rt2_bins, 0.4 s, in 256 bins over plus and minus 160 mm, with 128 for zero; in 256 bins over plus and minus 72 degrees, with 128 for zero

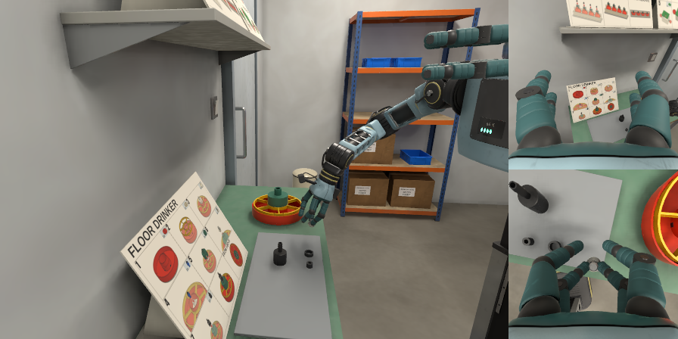R 430 -333 89, 40 -6 -92, -16 -99 -1, 25, tips 18 -21 131, 19 20 131, -19 13 132, -19 -12 132. L 477 151 567, 76 -65 -7, -65 -76 1, 112, tips 19 66 131, 19 -66 131, -19 -66 131, -19 66 131. Base. Camera 814 531 560, -22 -92 -31, -97 24 -1

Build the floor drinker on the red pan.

0 139 62 156 127 128 108 199 128 128 128 128 128 128 128 128 128 128 128 128 128 128 128 128 128 128 0 128 128 128 128 128 128 128 128 128 128 128 128 128 128 128
